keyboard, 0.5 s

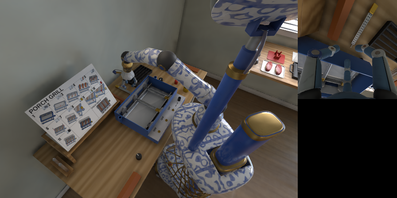R -126 867 840, -4 100 3, 57 0 82, 45, tips 0 -31 146, 27 15 146, -26 15 146. Base. Camera 1020, 2 77 63, 100 -3 0

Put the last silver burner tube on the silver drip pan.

> a14 f73 w65 i1 q3 j1
